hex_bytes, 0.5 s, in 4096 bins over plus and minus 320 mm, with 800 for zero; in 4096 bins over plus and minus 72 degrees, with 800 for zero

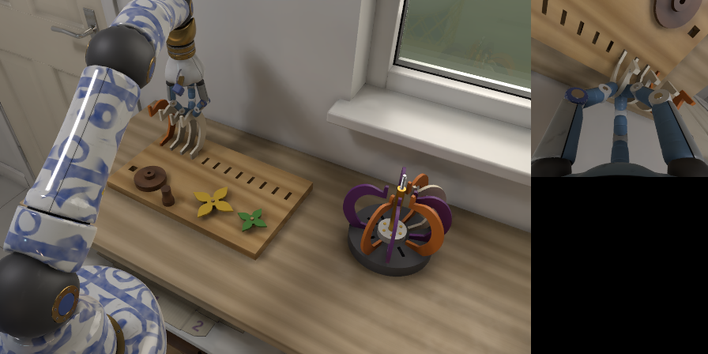R -189 665 957, 1 100 1, -85 0 52, 2, tips 0 -11 146, 6 6 144, -6 6 145. Base. Camera 816, -1 68 73, 100 2 0

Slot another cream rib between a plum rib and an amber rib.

7F87FE723800800800ECE80080D7F47F67F87F58117FF7ED800800800
